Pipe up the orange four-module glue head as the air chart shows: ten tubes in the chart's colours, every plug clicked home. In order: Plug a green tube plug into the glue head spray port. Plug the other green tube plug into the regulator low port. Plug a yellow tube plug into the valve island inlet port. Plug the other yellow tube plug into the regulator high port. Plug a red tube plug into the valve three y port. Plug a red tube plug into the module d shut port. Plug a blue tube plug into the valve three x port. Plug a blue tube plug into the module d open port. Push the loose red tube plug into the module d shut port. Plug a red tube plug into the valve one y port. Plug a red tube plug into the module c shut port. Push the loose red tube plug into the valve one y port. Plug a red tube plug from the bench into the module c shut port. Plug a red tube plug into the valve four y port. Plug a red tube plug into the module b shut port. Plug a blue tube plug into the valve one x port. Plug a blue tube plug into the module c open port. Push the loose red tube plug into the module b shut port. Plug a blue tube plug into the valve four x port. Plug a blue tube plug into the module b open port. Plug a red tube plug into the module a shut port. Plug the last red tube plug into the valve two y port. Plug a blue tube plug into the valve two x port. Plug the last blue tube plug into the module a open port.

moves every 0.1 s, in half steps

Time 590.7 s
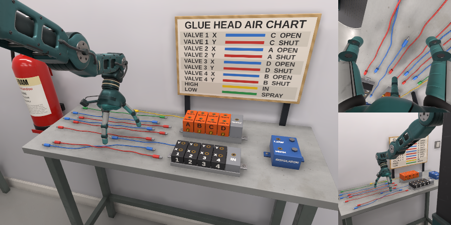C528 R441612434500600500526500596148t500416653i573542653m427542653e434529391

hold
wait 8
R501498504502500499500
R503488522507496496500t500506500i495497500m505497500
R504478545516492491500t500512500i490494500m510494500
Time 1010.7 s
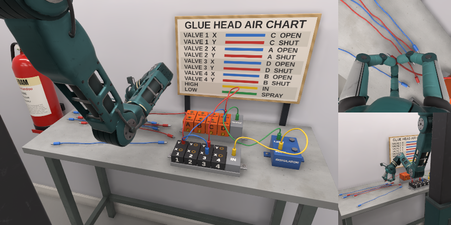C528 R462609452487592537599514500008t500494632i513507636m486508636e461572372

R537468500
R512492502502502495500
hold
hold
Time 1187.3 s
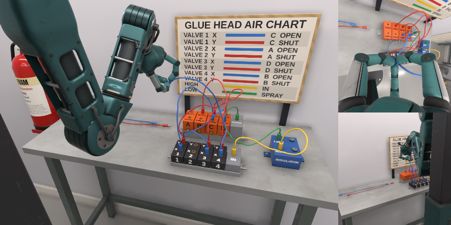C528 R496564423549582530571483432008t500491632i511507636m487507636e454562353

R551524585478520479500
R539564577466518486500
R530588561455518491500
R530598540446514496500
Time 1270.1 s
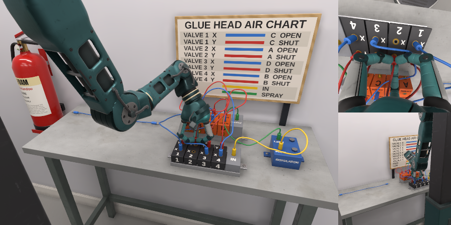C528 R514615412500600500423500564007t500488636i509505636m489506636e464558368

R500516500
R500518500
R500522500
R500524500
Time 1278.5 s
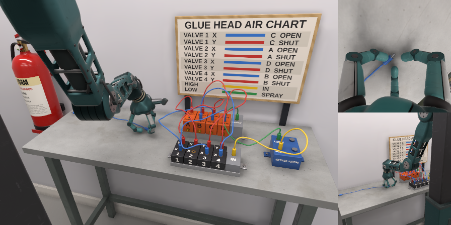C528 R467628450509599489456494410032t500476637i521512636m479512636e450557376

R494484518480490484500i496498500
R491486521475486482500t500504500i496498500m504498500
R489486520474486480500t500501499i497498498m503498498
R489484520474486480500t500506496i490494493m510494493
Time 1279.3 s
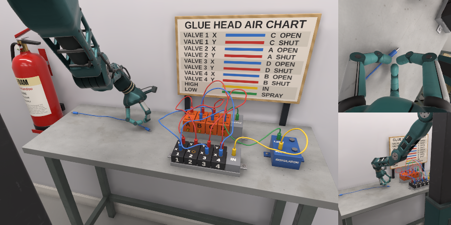C528 R465622455533588466467477409011t500484634i511506633m489506633e444544397

hold
R504514498502498504500
R506526500502496506500
R509530496
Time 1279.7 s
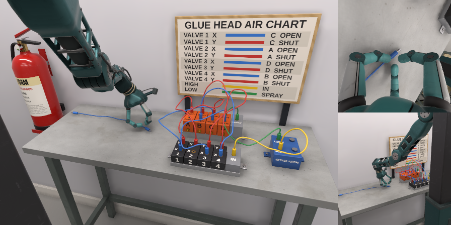C528 R466625455531589467468477408019t500482636i515509636m485509636e445544397

R509524496
R507520495501500502500
R503516497t500503500i498499500m502499500
R501514497t500506500i496498500m504498500
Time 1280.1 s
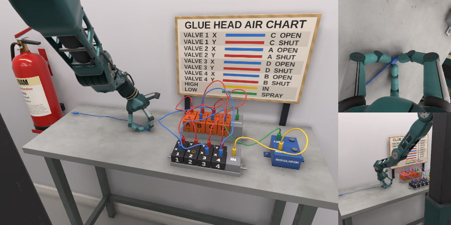C528 R467629455530590468469477408018t500483636i515509636m485509636e446543398

R499512498
R499512498t500504501m504498501
Rt500498500m499500500
hold
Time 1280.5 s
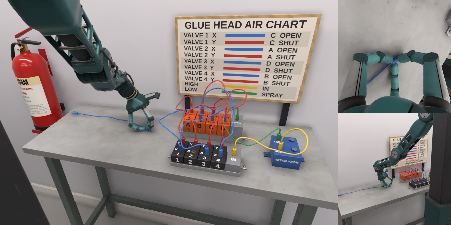C528 R467629455531590468469478408014t500486637i515509636m487507637e446541400

Rt500501499i499500500m502499499
Rt500504498i497498499m505497498
Rt500506497i494497497m507496496
hold
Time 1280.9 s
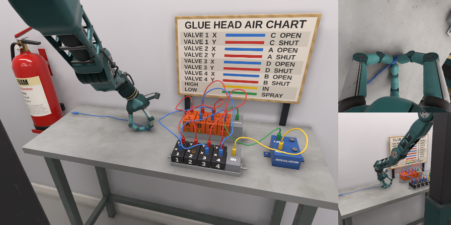C528 R467629455530590468469478408012t500487636i513508634m488507636e446542400

Ri495497498
Ri498499500
Ri499500501
hold
hold
Ri500500502m506496496
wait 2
R501498497
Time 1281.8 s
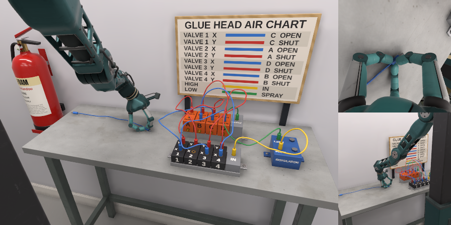C528 R467629455530590468469478407010t500487636i511506633m488507636e446542399

R500486496t500505497i501501503m506495496
R501472493
R501460491502502499500t500504498i502502503m505496497
R502444484507506501500m505496496
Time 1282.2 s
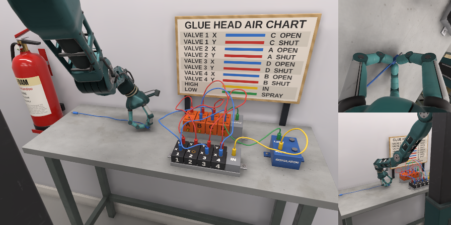C528 R467624454530590468469478408010t500487636i511507635m488507636e446547393

R503430477514512503500m505496496
R509420470522520506500t500505497i499500500m506495495
R513416464529528507500t500505496i498499499m507494494
R520410455536534509500m507495494
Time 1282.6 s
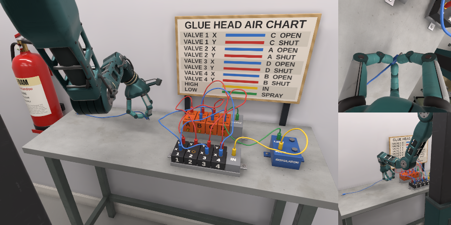C528 R468609449523595480457491410011t500487636i512507636m488507636e448556378

R525406442541540511500m507495495
R536410426546542511500i499500499m507494494
R545422416548542512500i499500500m507494495
R555440410548544512500m507494494
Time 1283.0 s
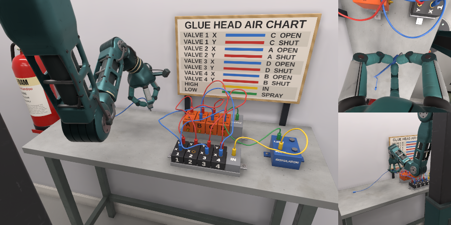C528 R475591435513599507434514426010t500487636i511507635m488507636e449562358

R565456406547544513500i500500501m507494495
R576474407546542511500m507494494
R584490415546540511500m507494494
R594504428543540510500m507494494
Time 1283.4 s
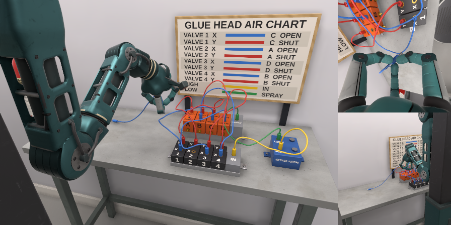C528 R490584417510592537414526457010t500487636i511507635m488507636e444563334

R602516442541538511500m507494494
R598542459534530508500m507494494
R588566472523522503500m507494494
R564572486511512500500i500501501m507494494
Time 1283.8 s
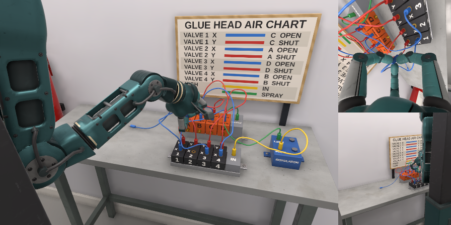C528 R509591408514582556406528483010t500487636i512507635m488507636e435562332

R539562495i500501501m507494494
R517552499i500501501m507494494
R504546500t500505497i501501501m506494495
R500540500t500504497i502501501m505495495
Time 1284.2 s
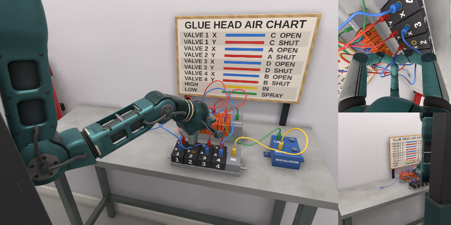C528 R514603408515581557405528485010t500487636i512507635m488507636e435562333

R498536501m505495496
R499532498m505495496
R497526493t500504498i498499498m505497497
R496518486
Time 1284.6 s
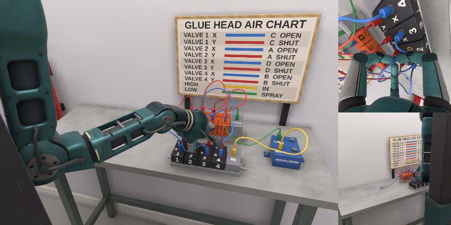C528 R514609407516581556405529485011t500487636i513507635m488507636e435562333

R496512484
R497508488t500503498i500500501m504498497
Rt500503499m504498498
hold
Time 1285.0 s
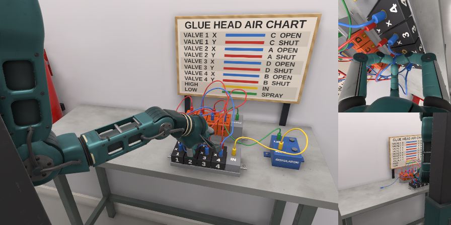C528 R513611405516581556405529485010t500487637i511506634m488507637e433562333

Rt500503498
Rt500503498
R499504498501502502500
R497510497501504502500
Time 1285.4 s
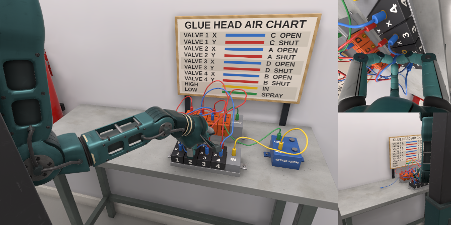C528 R513611405516581556405528486010t500487637i511506635m487507637e433562333

R496512500501504502500
R495510504
R498506505
R498504505
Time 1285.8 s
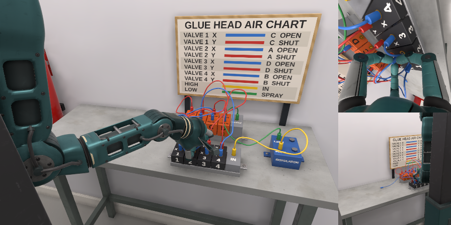C528 R513613405516581556405528487010t500487637i511506635m487507637e434562332

R498504505
R498504505t500504498m505497497
R499504503i499500500
Rt500505497i499499500m506496496
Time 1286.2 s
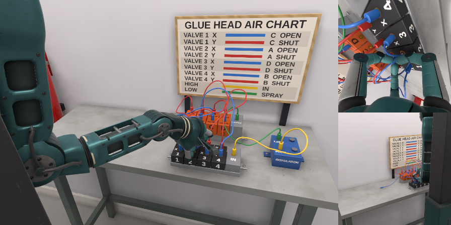C528 R512614406516581556405528487010t500487637i511506634m487507637e434562332

R499504498i498499499m507496495
R500502494t500506496
R499502487t500505497
R498500486496500502500i499499500m507496495
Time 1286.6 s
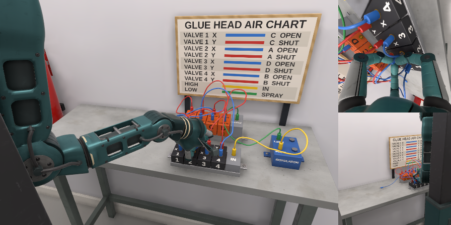C528 R512614405516581557405528487008t500487637i509505633m488507637e433561332

R496502484494500502500t500506496m508496495
R496504486494500502500
R496506486494500502500
R496506486494500502500
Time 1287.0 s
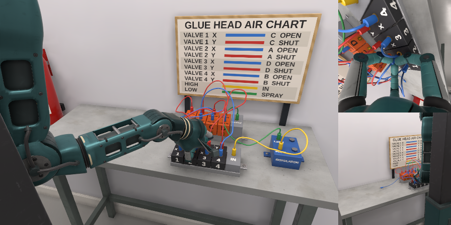C528 R512614403515583554404526487008t500487637i508505633m488507637e432561332

hold
hold
R498504496
hold
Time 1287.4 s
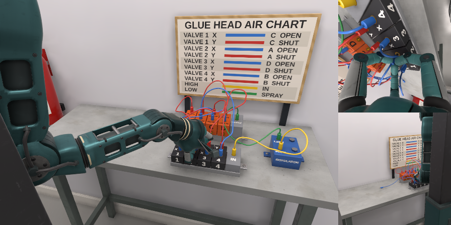C528 R512614402515583553404526486008t500487637i508505633m488507637e432561332

hold
R498504496497500499500
hold
R499504498498500501500
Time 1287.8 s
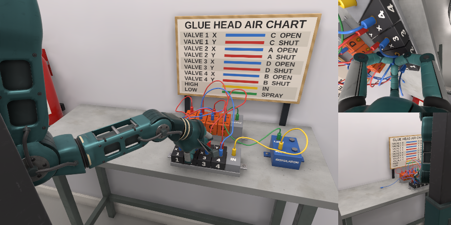C528 R512614402515584553405526486008t500487637i508505633m488507637e432561332

hold
hold
R499504498498500501500
R500504500491500504500
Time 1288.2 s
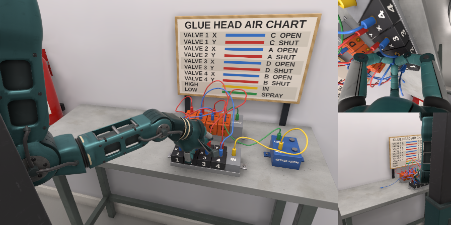C528 R512614402515584553404526486008t500487637i508505633m488507637e432561332

R499506503481500506500
R499508503474500506500
R500506500474500506500
R499506498475500508500
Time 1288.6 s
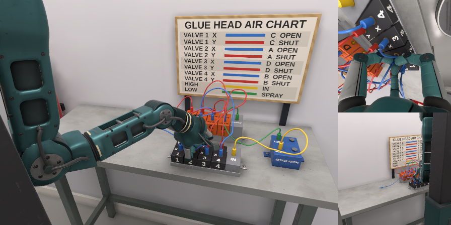C528 R512615402512590542404521483008t500487637i508505633m488507637e437562334

R499502498477500507500
R498502496484500504500
hold
hold
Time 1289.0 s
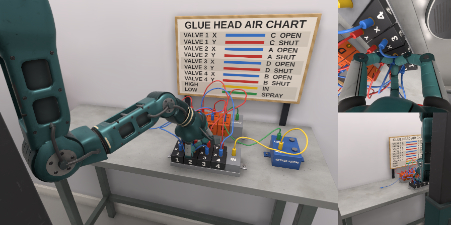C528 R512615402509595530403515481008t500487637i508505633m488507637e441563336

hold
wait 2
Rt500503497i502501501m505497496
Rt500498499i505503503m500500498
Rt500495499i508504503m497502499
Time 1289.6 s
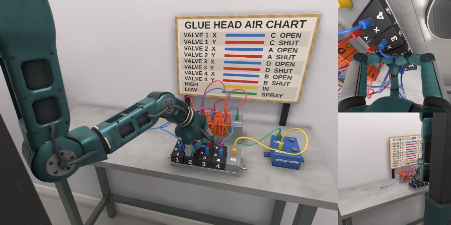C528 R511615402509595530403515481009t500486636i509505633m487507637e441563336

Rt500495500i507504503m496502500
Rt500495501
Rt500498500i503502501
R501500502i502501501
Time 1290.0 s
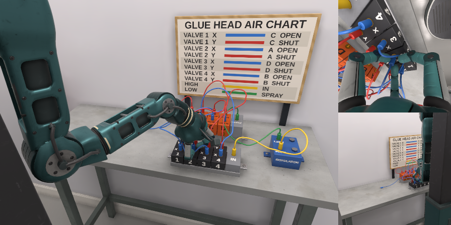C528 R511615401509595530403515481020t500481637i516509636m484509636e441563336

R501500502498500501500i502501501
R502498504489500505500i500500501
R502496506479498507500
R503494507473496507500i499500500
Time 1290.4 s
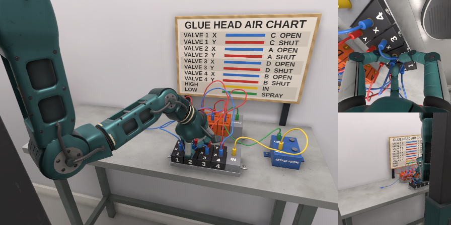C528 R512615402506597523403511479022t500481636i517510637m484509637e444563339

R501496508471496508500
R500496506471498508500
R500494506473498507500
R502496504483498505500
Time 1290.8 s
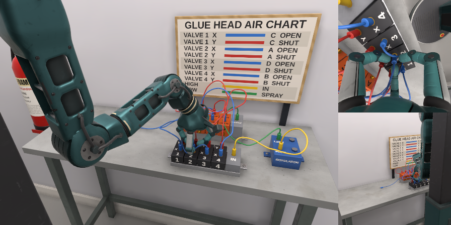C528 R512614402501600503403501476021t500481636i517510637m484509637e451563347

hold
R499500498
hold
hold
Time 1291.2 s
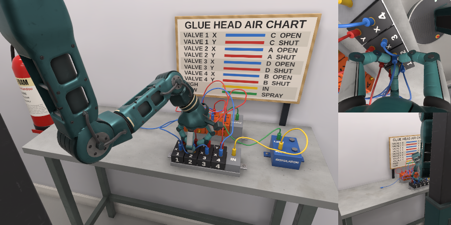C528 R512614402500600500403500476021t500481636i516510637m484509637e452563348

R500504500
R500506500t500502501i497498500m503499500
R500506500t500505501i495497500m504497500
hold
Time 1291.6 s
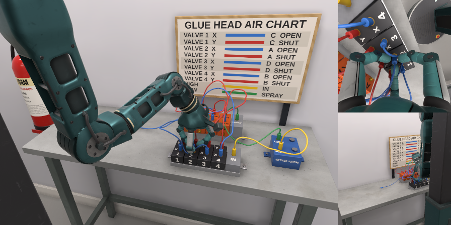C528 R512615402499600500403499476017t500483637i514508637m485508637e452563348

Rt500505500i495497500m505497500
Rt500505500i495497500m505497500
Rt500505500i495497500m502499500
Rt500502498i496498497m504498497
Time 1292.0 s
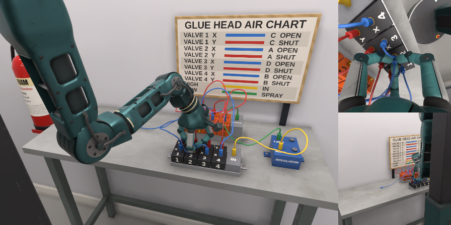C528 R512615402500600500403500476009t500487637i511506638m489507638e452563348

Rt500508494i489493491m511494492
Rt500512490i483490485m517490486
Rt500510493i486492489m514492490
hold
R500502500
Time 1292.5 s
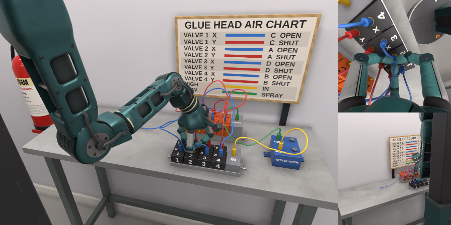C528 R512615402499600500403499476007t500488637i510506637m489506637e452563348

R501504502
R500508500t500510493i486492488m514492489
R500512500t500512492i484491487m516491488
R500516500t500513491i483490485m517490486
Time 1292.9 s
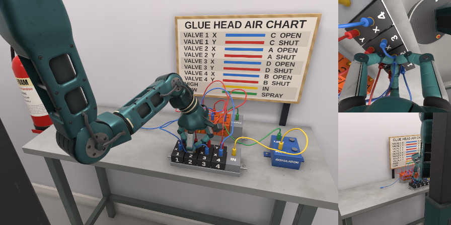C528 R512615402500600500403500476007t500488636i510506637m489506637e452563348

R500518500i482490484m518490485
R500520500
R500522500
R500524500
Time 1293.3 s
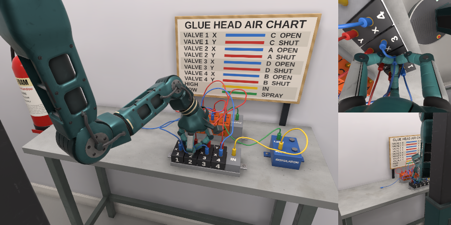C528 R512617402500600500403500476007t500488636i510506636m489506636e452563348

R500520500
R500522500
hold
hold
R500510500t500517487i477487480m522487480
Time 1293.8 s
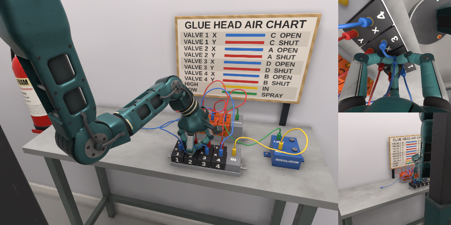C528 R512617403500600501403501476007t500488636i510506636m489506636e452563348

R500502500
R500500500t500511491i483490486m516491486
Rt500500497i497498495m503498495
Rt500491501i507504500m493504500
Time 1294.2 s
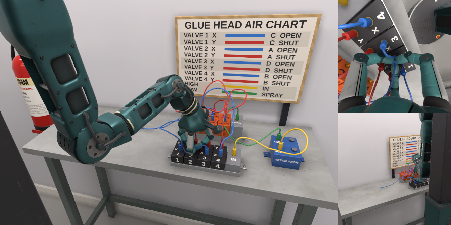C528 R512617402499600500403499476007t500488636i510506636m489506636e452563348

Rt500490501i509505500m491505500
Rt500490501i510506501m491505501
R500500500t500496500i508505501m493504501
Ri502501501
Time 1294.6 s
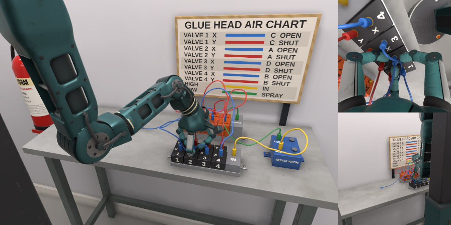C528 R512617402500600500403500476028t500477636i519511636m481511636e452563348

R500498500t500499500i501501500m495503501
R499488498t500498500i501500500m495503501
R499478498
R498472496504500498500
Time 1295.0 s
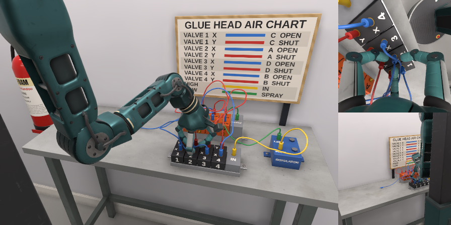C528 R512614402500600500403500476033t500476636i521512636m476514637e452563348

R498470494507500497500m499500500
R496468491508500499500m502499500
R496466484508500499500m503498499
R493462479510504498500
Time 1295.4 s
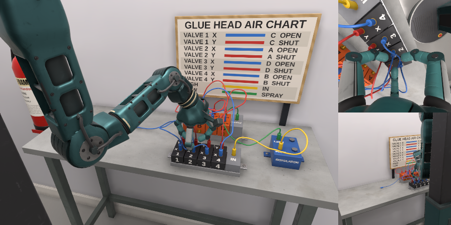C528 R511608401501600506403503476034t500475636i521512636m477513637e450563345

R489462474510508498500
R491476484m501499500
R497492493
hold
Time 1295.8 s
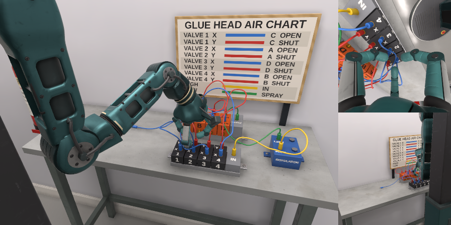C528 R510602397502599511402505479032t500475636i521512636m479512636e447563342

hold
R501500502
hold
R495488493502504499500
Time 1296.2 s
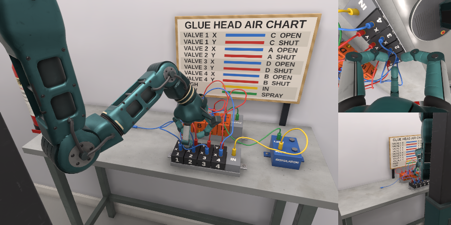C528 R510602397502599510402504479032t500476636i521512636m479512636e447563342

R485468480506512498500
R470456476506514498500
R457458479
R438460491
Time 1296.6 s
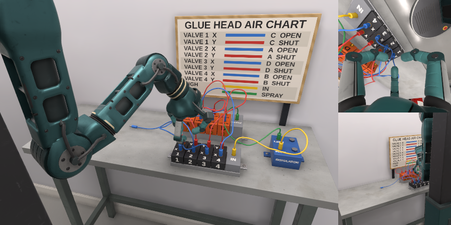C528 R504595393505599513401506486032t500476636i521512636m479512636e443563337

R416460507
R401470526501500502500
R399486549504502500500
R414500558513514501500
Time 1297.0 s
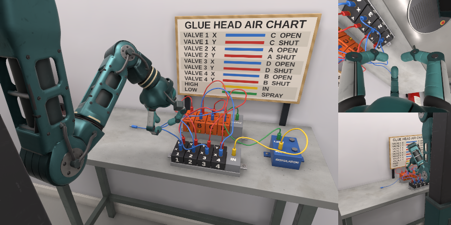C528 R486589398505599514401507487032t500476636i521512636m479512636e444563332

R435508553527530502500
R454512541537544506500
R467512531544550512500
R475512528545554520500
